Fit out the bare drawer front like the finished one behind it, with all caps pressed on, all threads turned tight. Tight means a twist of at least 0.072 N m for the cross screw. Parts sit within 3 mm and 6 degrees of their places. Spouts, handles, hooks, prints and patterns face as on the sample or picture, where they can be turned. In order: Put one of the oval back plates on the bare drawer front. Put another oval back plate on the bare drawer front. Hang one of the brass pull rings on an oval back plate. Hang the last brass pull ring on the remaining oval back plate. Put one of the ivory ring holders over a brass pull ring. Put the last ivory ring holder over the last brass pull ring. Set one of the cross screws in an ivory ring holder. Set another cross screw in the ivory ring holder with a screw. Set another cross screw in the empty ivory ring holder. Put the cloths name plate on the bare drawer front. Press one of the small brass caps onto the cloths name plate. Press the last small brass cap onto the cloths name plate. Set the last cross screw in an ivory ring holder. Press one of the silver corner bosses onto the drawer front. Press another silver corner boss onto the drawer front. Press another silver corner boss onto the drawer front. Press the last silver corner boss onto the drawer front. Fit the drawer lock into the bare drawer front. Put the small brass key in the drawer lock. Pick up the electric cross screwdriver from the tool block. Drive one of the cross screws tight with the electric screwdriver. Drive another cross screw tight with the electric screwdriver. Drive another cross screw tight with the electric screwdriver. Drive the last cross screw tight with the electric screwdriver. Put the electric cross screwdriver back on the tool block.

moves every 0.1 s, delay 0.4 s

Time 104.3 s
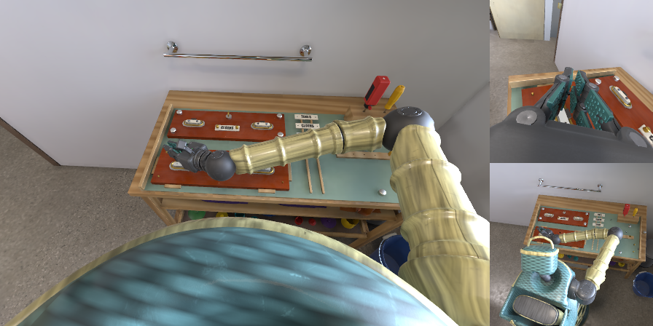C555 R437643363421534552555499584008e600600343

R500501500
hold
hold
hold
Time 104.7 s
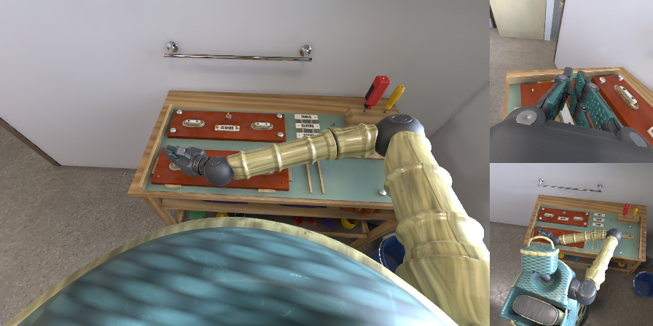C555 R435647363421533552554498584008e598604342

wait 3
R501502499502499499500
R501503498
R501504499
R500506500
R500506500
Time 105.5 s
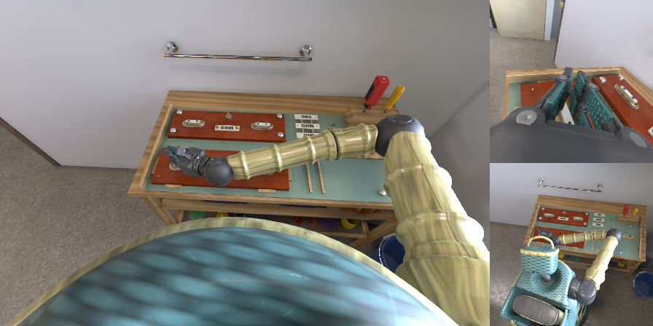C555 R435648363421533552554498584008e598604342

R500506500
R500506500
R500505500
R500505500
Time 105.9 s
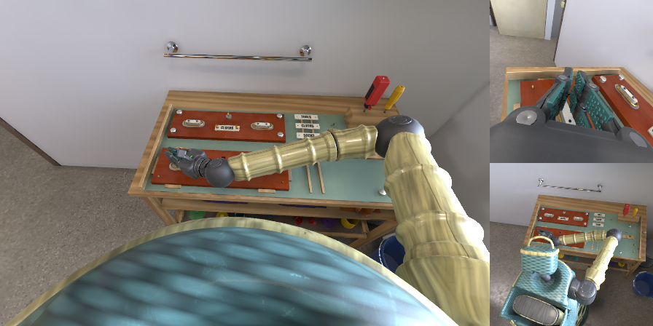C555 R436650363421532552554496584008e598605342

R500505499e501506498
R500500500e500500500
Re499495502
hold
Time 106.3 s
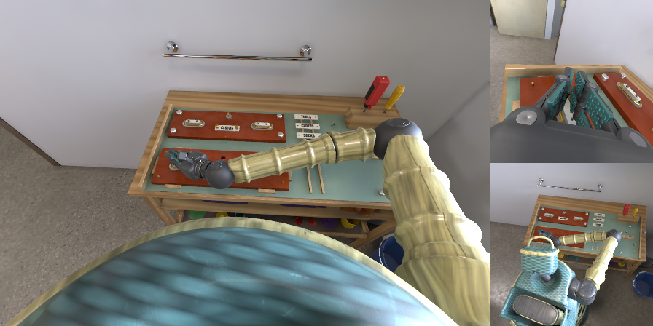C555 R436652363421532552554496584008e598607341

hold
hold
hold
hold
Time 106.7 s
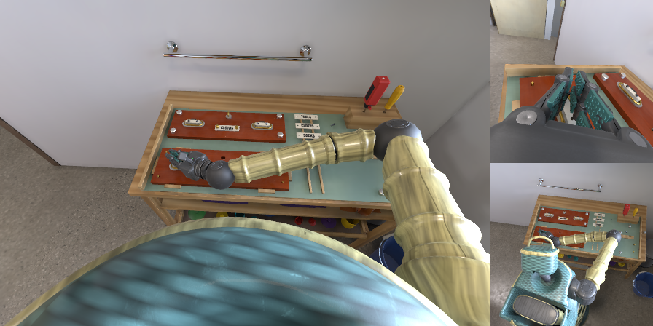C555 R436652363421532552554496584008e598607341

R500499500
R500498499
hold
R501500499
R501503499
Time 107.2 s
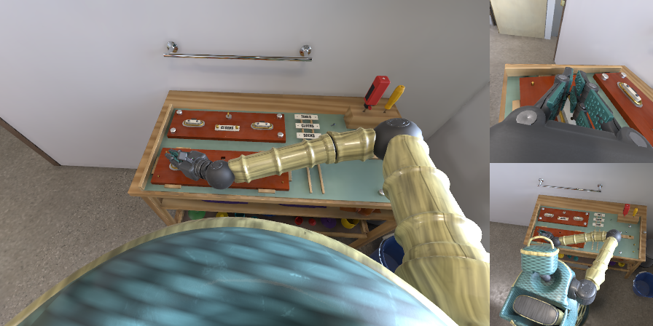C555 R436652363421533552554496584008e598606341

R500505500
R500506500
R500505500
R500503500
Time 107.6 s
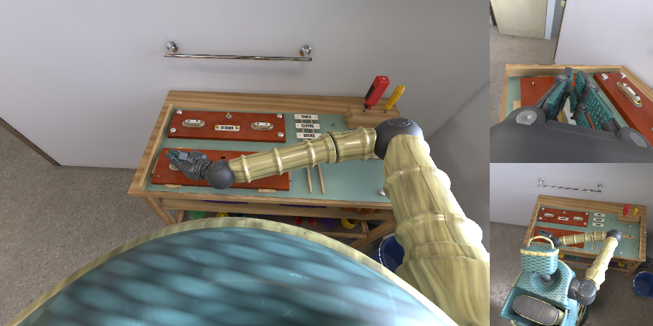C555 R436652362421533552554496584008e599606341

R500502500
hold
R500501500
hold
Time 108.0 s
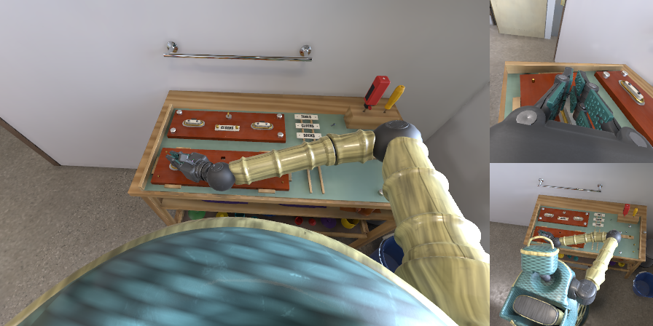C555 R436654362421533552554496584008e599608341

hold
hold
hold
R501500499
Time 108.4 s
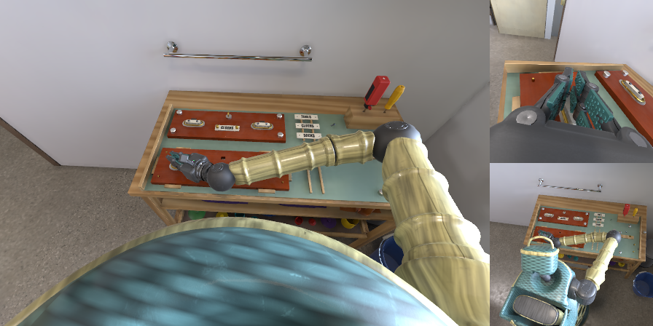C555 R436655362421532552554496584008e599608340

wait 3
R502500499
hold
R502500499
R502500499
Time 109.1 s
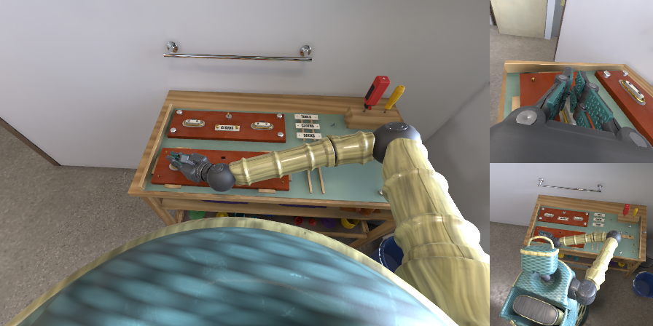C555 R436655362421532552554496584008e599609340

hold
hold
hold
hold
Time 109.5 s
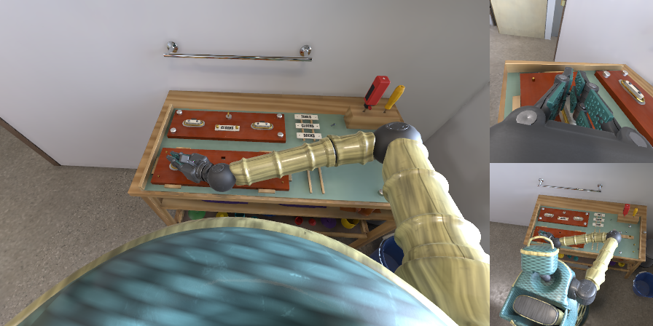C555 R437655362421532552554496584008e599609340

R501502500
hold
hold
hold
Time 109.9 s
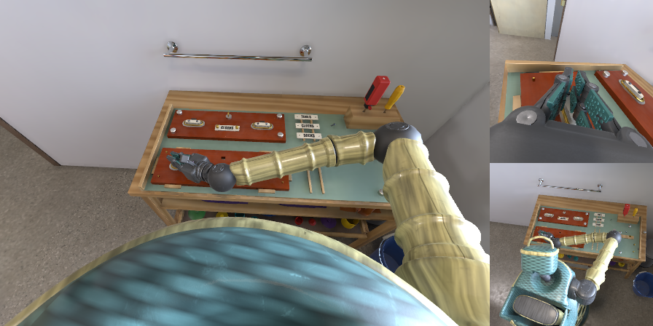C555 R437655362421532552554496584008e599609340

R500500500500500500512
hold
hold
hold
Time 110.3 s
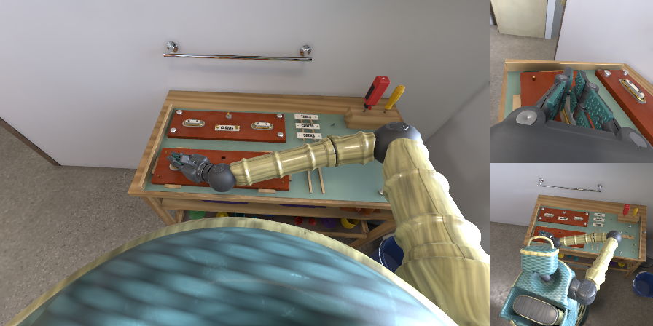C555 R437655362421532552554496584008e599609340

hold
hold
hold
hold
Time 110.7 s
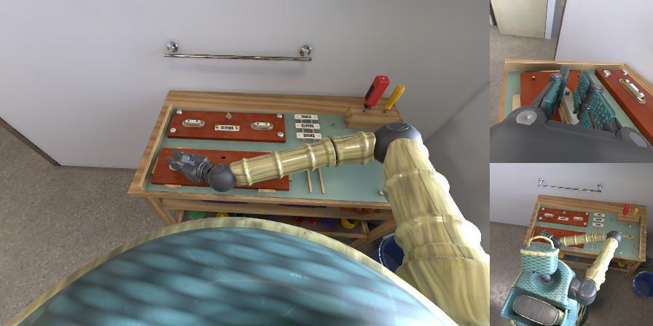C555 R437655362421532552554496584020e599609340

hold
hold
hold
R500493500
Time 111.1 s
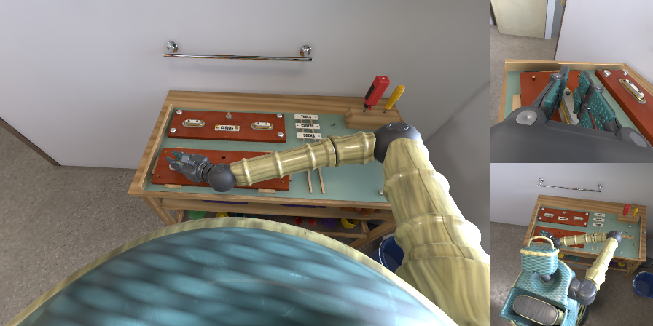C555 R437655362421532552554496584020e599609340

R502485501500500499520e502485504
R510482504501499497500e507472505
R520484507501499494500e513459505
R534490513500498490500e522446502
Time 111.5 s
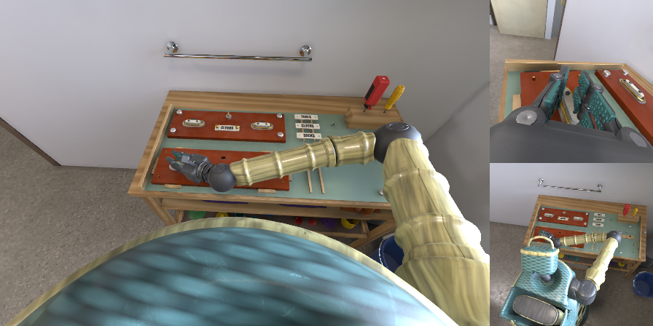C555 R437654362421532552554496584020e599608340

R546497518500496487500e525432499
R554500521500495485500e525422496
R557501522500495484500e520418492
R559501522500495483500e512415489
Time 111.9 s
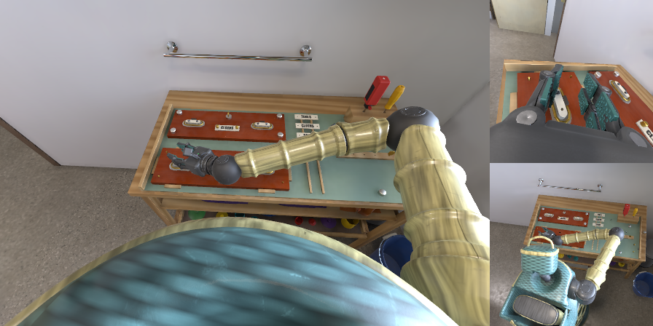C555 R443648364422537551552492585040e603598342

R560501523499494483500e505414486
R559501522498494483500e495417485
R559500523499494483500
R559500523499493483500
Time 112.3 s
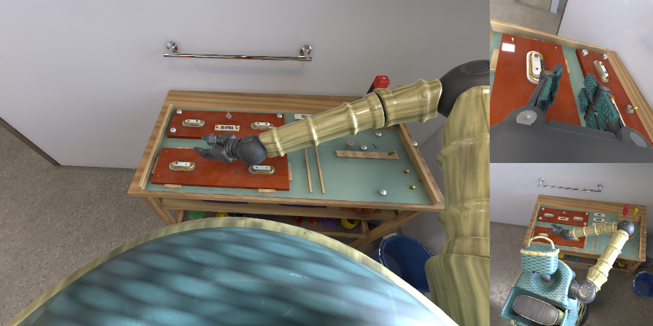C555 R467648373429553547543481588040e613567340

R559501523498492484500
R559500523497492484500
R560501522497492484500
R560500523497492484500
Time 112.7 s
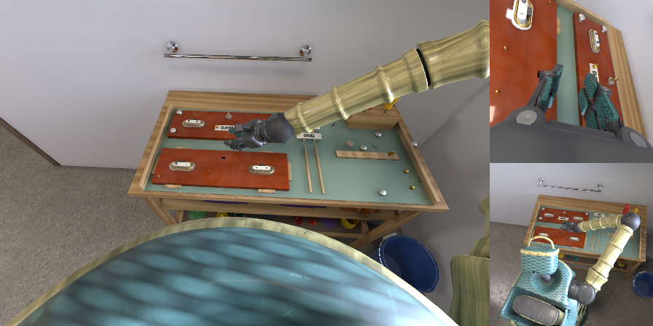C555 R492649382439569540530473592040e614534333

R559501523497492484500
R559501523497491484500
R559501522496491484500e461482501
R560500522496491485500e464489504
